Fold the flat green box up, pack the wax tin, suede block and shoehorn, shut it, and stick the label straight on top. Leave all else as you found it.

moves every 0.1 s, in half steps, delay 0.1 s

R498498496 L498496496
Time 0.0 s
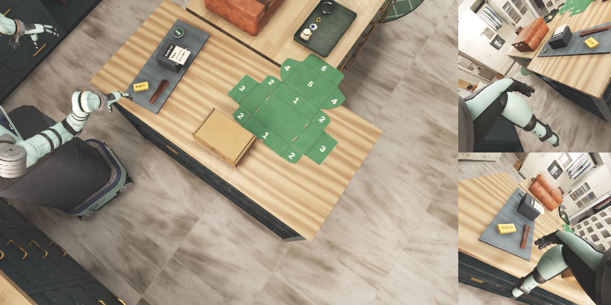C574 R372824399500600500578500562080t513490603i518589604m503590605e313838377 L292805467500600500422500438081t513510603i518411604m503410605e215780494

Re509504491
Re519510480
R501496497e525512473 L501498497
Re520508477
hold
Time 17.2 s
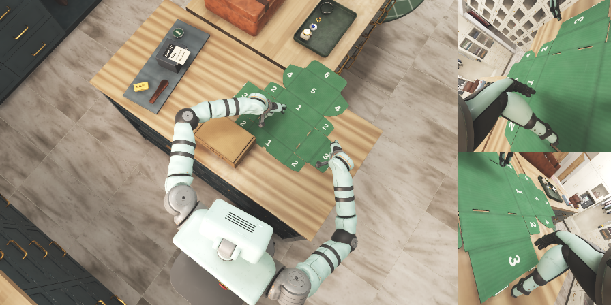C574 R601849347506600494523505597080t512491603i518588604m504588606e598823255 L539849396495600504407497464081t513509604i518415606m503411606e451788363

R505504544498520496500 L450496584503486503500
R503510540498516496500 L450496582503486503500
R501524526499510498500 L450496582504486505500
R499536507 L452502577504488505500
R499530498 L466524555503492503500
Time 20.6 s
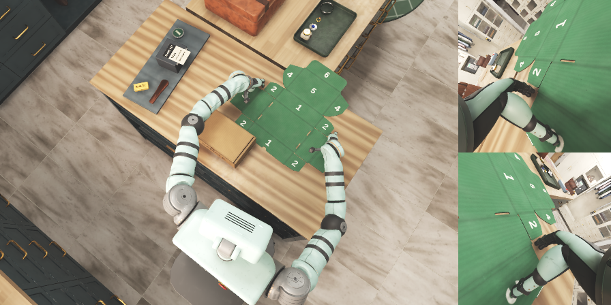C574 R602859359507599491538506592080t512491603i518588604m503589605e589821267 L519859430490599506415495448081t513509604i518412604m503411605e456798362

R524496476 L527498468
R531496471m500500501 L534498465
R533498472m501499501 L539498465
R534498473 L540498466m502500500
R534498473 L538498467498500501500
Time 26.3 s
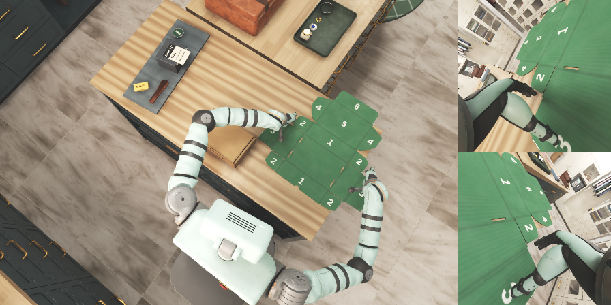C574 R637852317507599491533506594080t512491603i518587605m503589605e610822229 L554852385490599506414495448081t513509604i518417606m503412605e467785361

R496454511506468504500 L508452498498532495500i500494499
R495464513509464505500 L510464498496534491500
R495470513509466505500 L511470499496534491500
R497472512507466506500 L509472500497534493500
R497472512507464506500 L510472498497532493500
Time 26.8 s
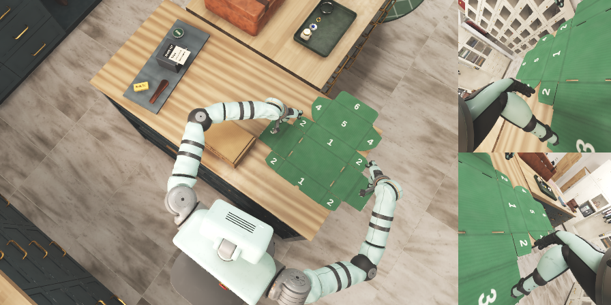C574 R636843321505600499505501600080t512491603i518587605m503589605e611818231 L557842385498600504403499475081t513509604i518413605m503412605e464785362

R494472511509466505500 L510474498498534490500
R494472511508466503500 L510474498498534490500
R495472513506466504500 L508474498497534493500
R495472513507466506500 L508472498497534493500
R497474512507466506500 L510474498498534492500
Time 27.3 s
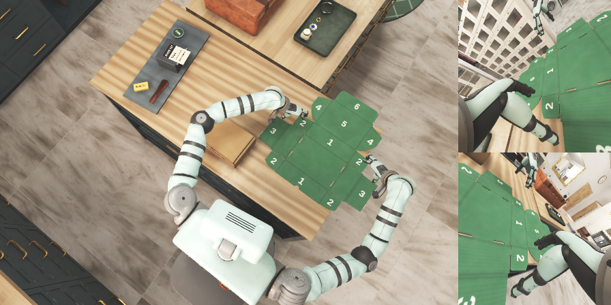C574 R635835325498600508468492594080t512491603i518587605m503589605e611813240 L561835384507600500401507511081t513509604i518413605m503412605e467790361

R497474512506466504500 L510472498498534490500
R496472511506466504500 L511472499496534491500
R494476507506472504500 L508478498498526495500
R495488502
R496494500
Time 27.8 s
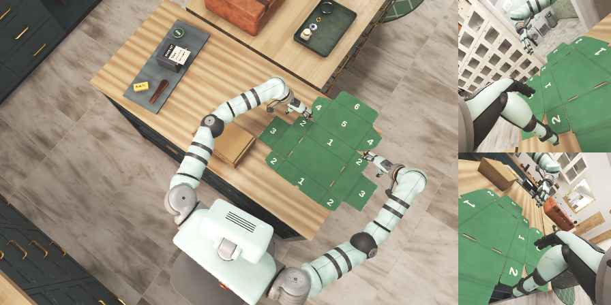C574 R635830328492599512445486582080t512491603i518587605m503589605e609806249 L564830384513599495407514534081t513509604i518413605m503412605e475792359

R497496497
hold
hold
hold
L495498498
hold
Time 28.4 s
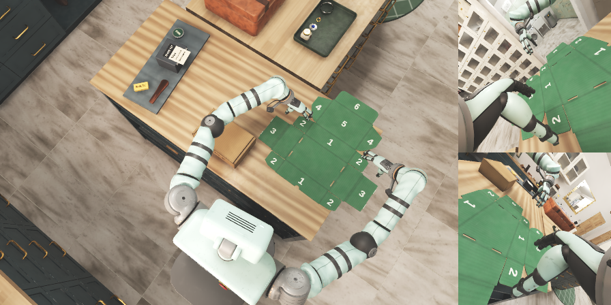C574 R634830328492599512445486583080t512491603i518587605m503589605e609805250 L564830384513599495407513534081t513509604i518413605m503412605e476792358

hold
hold
Lm500501500
Li499498499m500513500
Lt500501500i497498499m500539487
Li496497499m501545471
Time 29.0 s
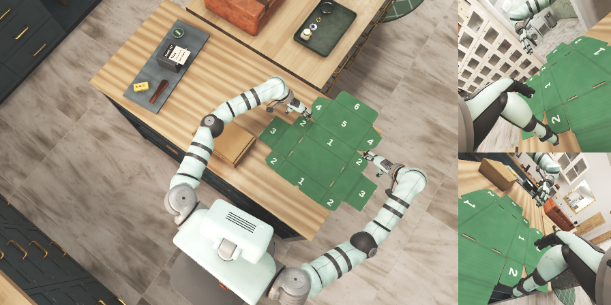C574 R634830328492599512445486583080t512491603i518587605m503589605e609805250 L564830384512599495407513534076t513510604i516414605m503429604e475792359

Lm502534461
Li498498499m502515470
hold
hold
hold
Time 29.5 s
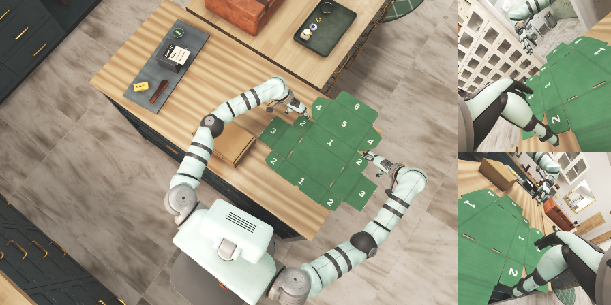C574 R634830328492599512445486583080t512491603i518587605m503589605e609805250 L564830384513599495407513534060t513510603i513411604m505463563e475792359

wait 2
Rt500499500i499501500m500492500
Ri497501499m500471494
Ri496501499m501454475
Ri496501499m502459464
Rm501478468
hold
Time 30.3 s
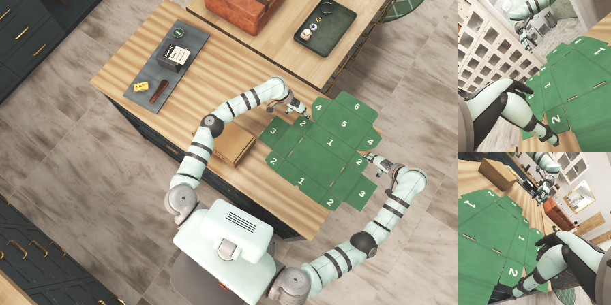C574 R634830328492599512445486583063t512490603i514588604m504544583e609805250 L564830384513599495407513534060t513510603i513411604m505463563e475792359

Rm501498493
Rm500499495
Rm500500496
hold
R497506499e498506510 L497506499e510518498
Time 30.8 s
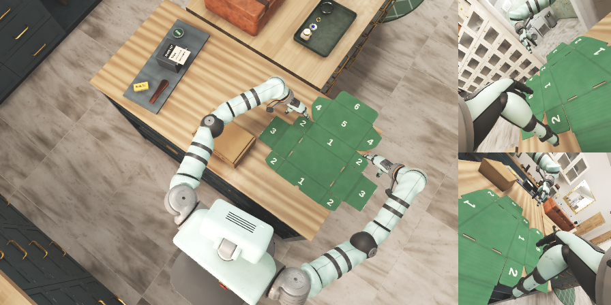C574 R634830328492599512445486583060t512490603i513589604m505537563e609805250 L564830384513599495407513534060t513510603i513411604m505463563e475792359

R499524498e501528511 L497524499e510550502
R499540498498500501500e506548508 L499542498e509574505
R498550501e509558505 L500550500498500501500e510582507
R498546501e512558501 L498548501e506578508
R499538498e513554500 L497540499e502568510
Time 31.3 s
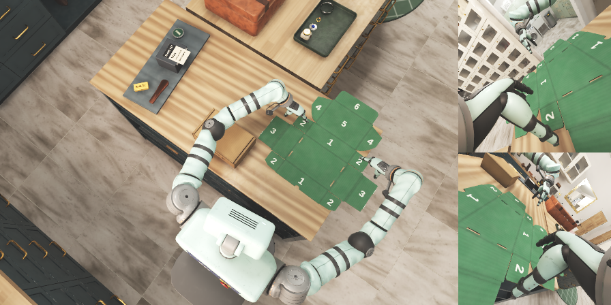C574 R635840329492599511445487583060t512490603i513589604m505537562e610815250 L564839385512599494407513534060t513510603i513411604m505463563e476806360

R496534495e513552499 L497532497e501562513
R496530495e514550498 L496530495e501560513
R497524497e517544499 L496524495e502558514
R497510497502500499500e518532496 L497512497501502497500e503548512
R497496497e510510498 L497496497e504522505
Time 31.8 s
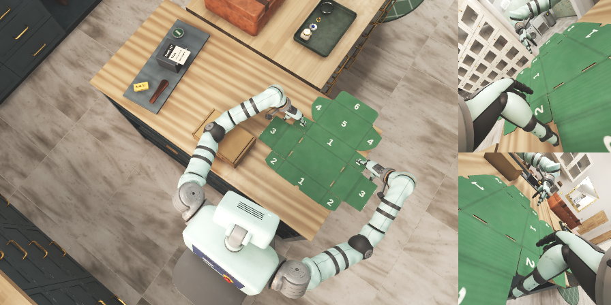C574 R635850328492599511445487583060t512490603i513589604m505537562e615831248 L564850384512599495407513534060t513510603i513411604m505463563e474825364

hold
hold
hold
hold
L500500500
